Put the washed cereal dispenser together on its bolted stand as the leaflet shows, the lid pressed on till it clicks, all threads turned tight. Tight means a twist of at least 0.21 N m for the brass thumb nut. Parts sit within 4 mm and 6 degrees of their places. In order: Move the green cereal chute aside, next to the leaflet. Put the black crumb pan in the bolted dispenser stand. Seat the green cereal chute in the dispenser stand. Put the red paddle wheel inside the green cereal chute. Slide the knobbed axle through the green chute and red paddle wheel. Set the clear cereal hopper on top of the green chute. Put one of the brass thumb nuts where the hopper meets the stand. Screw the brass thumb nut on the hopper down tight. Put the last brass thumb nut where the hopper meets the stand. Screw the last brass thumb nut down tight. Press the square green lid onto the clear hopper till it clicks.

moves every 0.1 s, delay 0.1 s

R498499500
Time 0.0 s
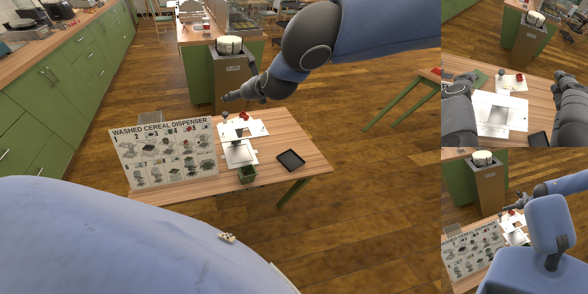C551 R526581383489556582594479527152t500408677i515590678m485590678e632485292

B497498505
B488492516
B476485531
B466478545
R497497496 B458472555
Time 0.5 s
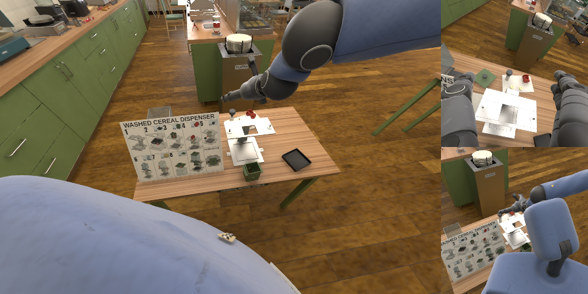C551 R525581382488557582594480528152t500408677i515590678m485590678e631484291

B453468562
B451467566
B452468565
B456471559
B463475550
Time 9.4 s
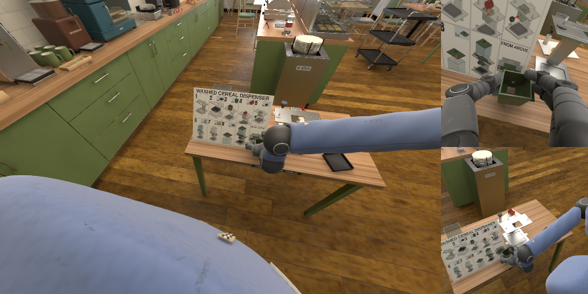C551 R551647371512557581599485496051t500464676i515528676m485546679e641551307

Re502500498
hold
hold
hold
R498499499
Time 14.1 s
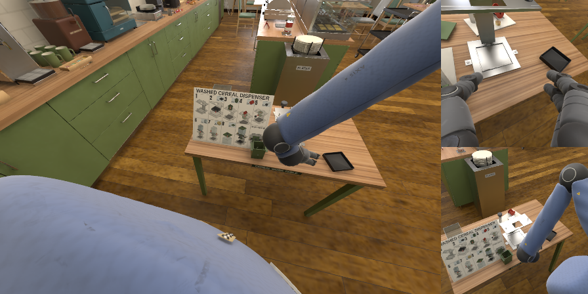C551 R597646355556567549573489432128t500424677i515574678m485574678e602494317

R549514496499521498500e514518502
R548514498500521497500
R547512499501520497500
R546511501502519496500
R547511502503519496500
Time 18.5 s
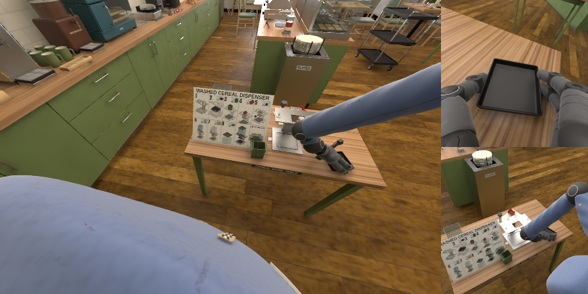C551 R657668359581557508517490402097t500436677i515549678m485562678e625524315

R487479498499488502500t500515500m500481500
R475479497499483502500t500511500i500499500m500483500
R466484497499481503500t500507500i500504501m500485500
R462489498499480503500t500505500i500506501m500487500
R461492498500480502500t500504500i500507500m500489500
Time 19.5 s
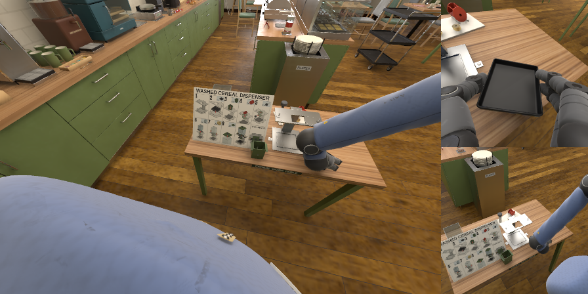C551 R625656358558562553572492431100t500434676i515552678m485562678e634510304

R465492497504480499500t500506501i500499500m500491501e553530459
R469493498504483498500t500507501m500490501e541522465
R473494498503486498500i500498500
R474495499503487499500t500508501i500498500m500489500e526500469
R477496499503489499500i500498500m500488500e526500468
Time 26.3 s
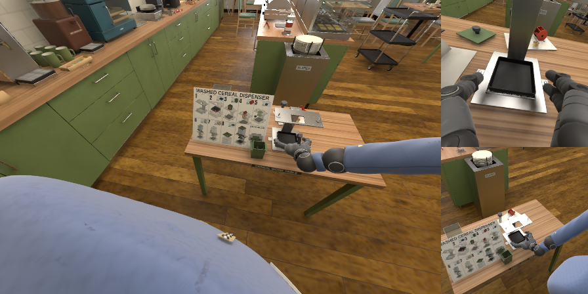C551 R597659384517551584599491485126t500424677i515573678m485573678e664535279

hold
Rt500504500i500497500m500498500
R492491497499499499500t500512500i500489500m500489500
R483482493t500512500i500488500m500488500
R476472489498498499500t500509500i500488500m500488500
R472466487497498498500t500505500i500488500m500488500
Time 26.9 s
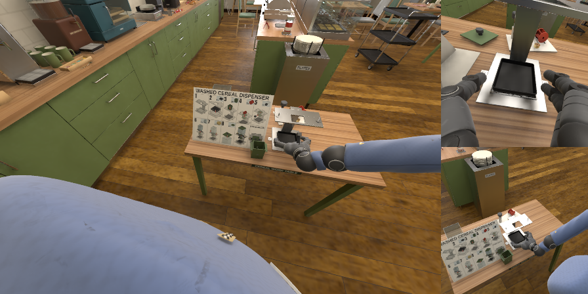C551 R592654382516552584599490487107t500435677i515564678m485564678e664531279

R468467485498498498500t500503500i500488500m500488500e492482506
R465472484498498499500t500505500i500495500m500495500e486484515
R461480483497498499500t500507500i500495500m500495500
R457488481497498498500t500509500
R457496480t500501500i500496500m500496500
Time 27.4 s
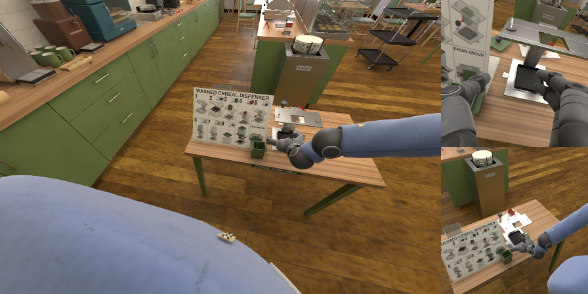C551 R573640373513555583599488492088t500442677i515552678m485553678e654524290

R460500480499499499500i500499500m500499500e452498550
R464502480498499499500t500501500i500499500m500499500e446494549
R469503480498500498500t500510500i500494500m500494500e447503546
R473503482499500498500t500503500i500501500m500500499e446504542
R479505489t500502500i500499500m500498500e450497534
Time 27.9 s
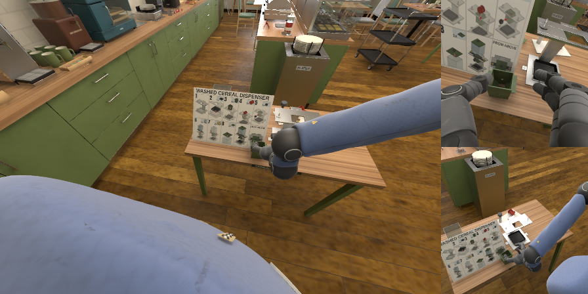C551 R555641362511557581599486496077t500449677i515548678m485548678e628524314

R485506495i500503500m500503500e460491524
R491504499499500499500e476489511
R496503501e489490503
hold
hold
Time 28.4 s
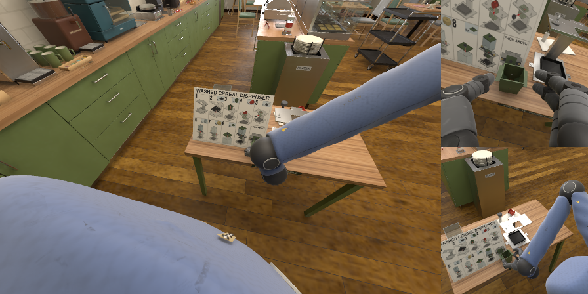C551 R550643360512557581599485496079t500448677i515550678m485550678e615519321

hold
hold
hold
R498499498
hold
hold
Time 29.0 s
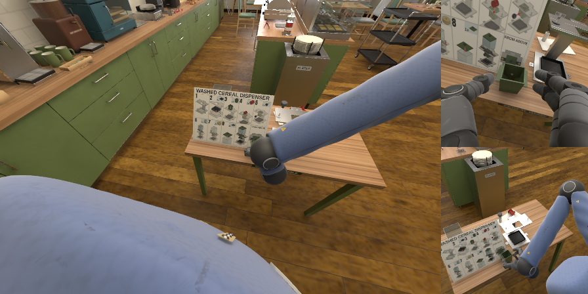C551 R550643360512558581599485496079t500448677i515550678m485550678e615519320

hold
R499506509e507502496
R500512519501500500500e522510490
R500511519e527514488
R500508513e524513489
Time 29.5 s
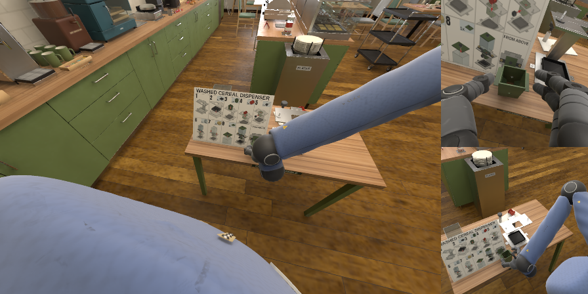C551 R551647366512557581599485496080t500448677i515550678m485550678e618520319

R499506509e520509490
R498505508
R498503506
R498501503
hold
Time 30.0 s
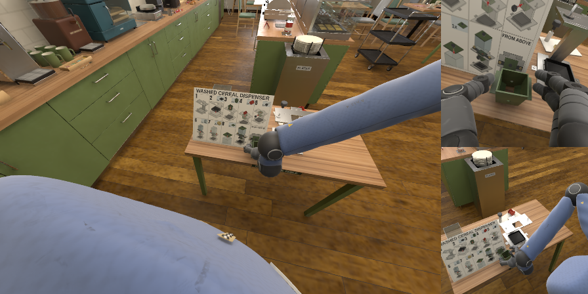C551 R551651371512557581599485496080t500448677i515550678m485550678e624525316

R498499499
hold
hold
R498499500t500508500i500492500m500492500
R497499500499499499500t500512500i500488500m500488500
Rt500512500i500488500m500488500
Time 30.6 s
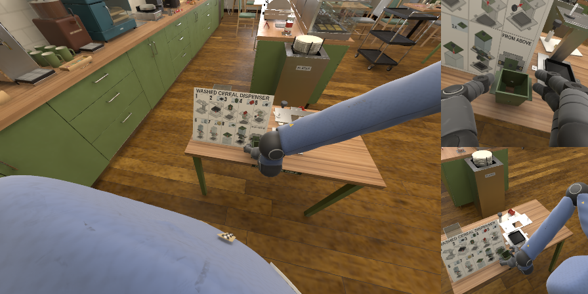C551 R551651371511557581599485496073t500452677i515547678m485547678e625524316

R498498500t500500499i500501500m500499500
Rt500505498i500499499m500495499
Rt500511497i500494498m500490498
Rt500522495i500483497m500482497
hold
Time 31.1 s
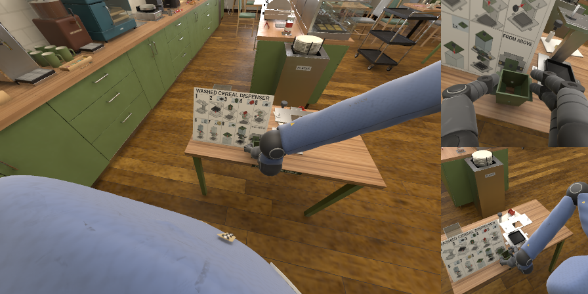C551 R551651371511557581599485497059t500459676i515540677m485543678e625524316

hold
hold
R502485499500501500500t500514496i500501500m500480496
R507469499500502500500t500512497i500502501m500481496
R514458500500502500500i500503501m500482497
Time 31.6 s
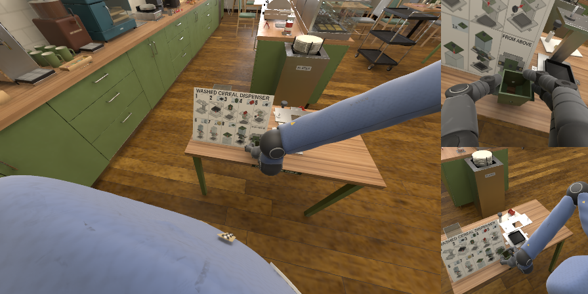C551 R552646371512558581599485496050t500464676i515526675m485546679e625518313

R521454500500502500500t500511498
R526453501501502500500e530462461
R527454502t500510498i500501500
R527454505500501500500m500483497
R529455506500502500500
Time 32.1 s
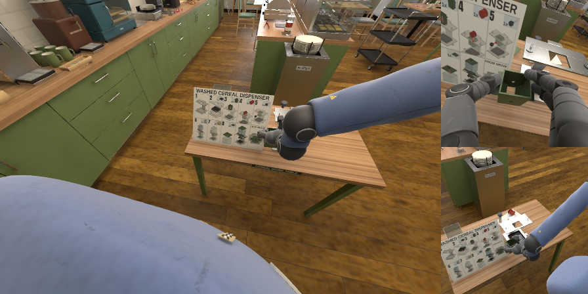C551 R566622372514557581599485493051t500464676i515528676m485546679e641498293

R530457510e531481452
R531461514500501499500
R533466520
R536473525501501500500
R536484527e524511472
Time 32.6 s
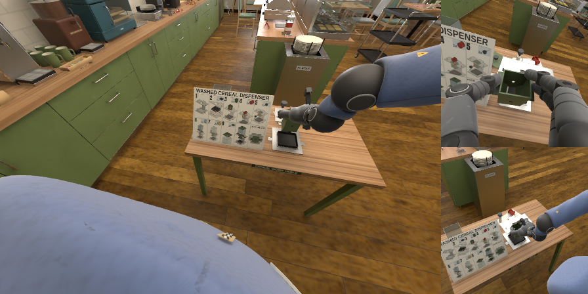C551 R584601381516557580598485491051t500464676i515529676m485546679e656492270

R532493527501501500500e518513482
R523500520
R514505512500501500500
R506505505
R500503502
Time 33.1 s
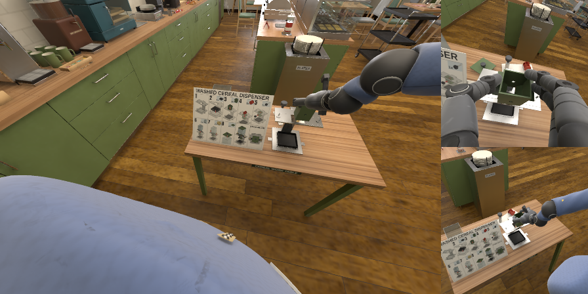C551 R598599392518557580598485489051t500464676i515529676m485546679e661496265

R498501500
hold
hold
R499499500
hold
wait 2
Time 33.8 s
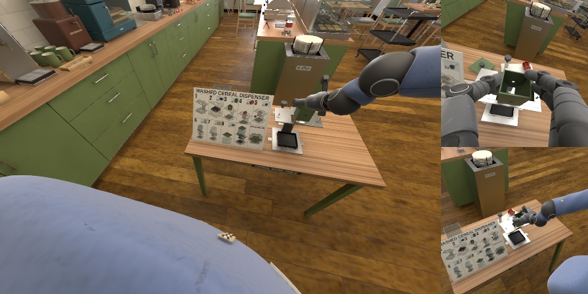C551 R598601392518557580598485489051t500464676i515529676m485546679e661498265

hold
hold
R498498500
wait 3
R495504503504502494500
R491510506508503489500
R490510506506503491500t500513497i500497500m500481497
R494507502503502496500i500498500m500482497
R495504497t500512497
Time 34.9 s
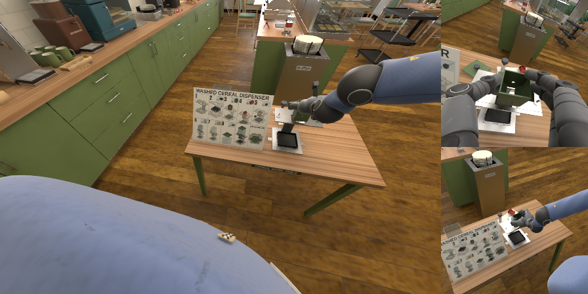C551 R596604394527548584595475484050t500464676i515528676m485544679e655500276

R495501496
R495500497499500501500t500511498i500501501m500483498
R495500499498500502500t500510498m500484498
R497500500498500502500i500501500
R499500501498500502500t500508498i500501500
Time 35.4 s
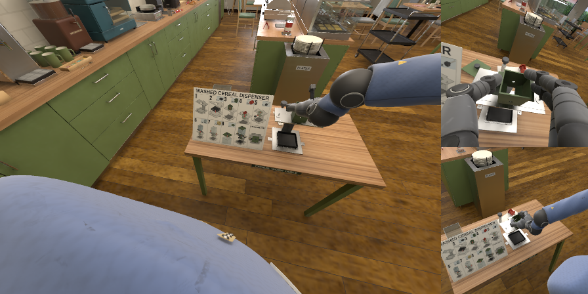C551 R595606394526549583596476484049t500465676i515528677m485545679e655500277

R499499501498500502500i500502500m500484498
R499499501498500502500t500507499
R499499501498500502500m500485498
R500500501498500503500
R500500502498500503500
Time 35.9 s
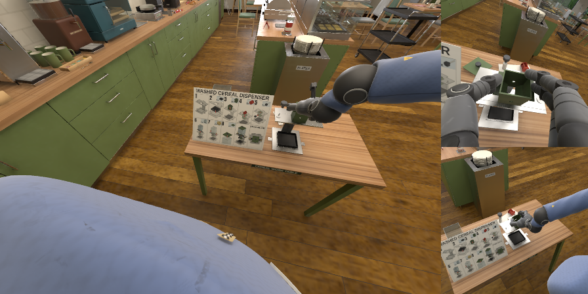C551 R596606394524553581597479485050t500464676i515529677m485545679e656500275

R500501502498500503500
R500501501498500502500
R500501501498500502500t500507498i500501500e504503496
R500501502498500502500e505503495
R500502501499500502500e505504495
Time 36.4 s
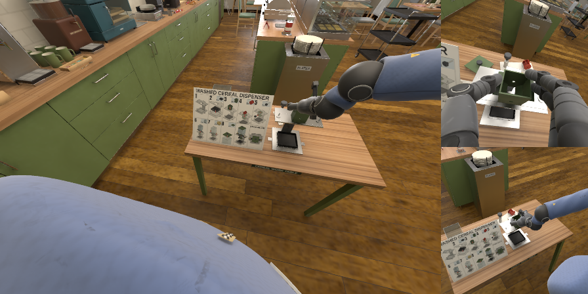C551 R597608395522557579597482486051t500464676i515530677m485545679e657501274

R500501500
hold
Rt500508498i500499500m500485498
Rt500509498
R498500500
R498509500
